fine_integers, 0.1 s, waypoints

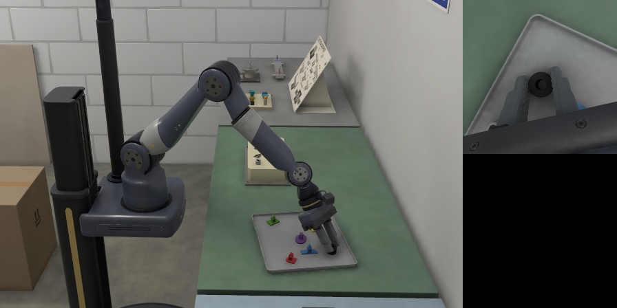R 627 -231 29, 44 -34 -83, -61 -80 0, 27. Base. Camera 400 -1549 930, -4 90 -43, 100 4 0
62651,-23090,2863,26899,-9074,8147,2666,0,0,0

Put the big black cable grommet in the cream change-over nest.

62479,-22380,5734,26902,-8970,8338,113,-37,-8,3
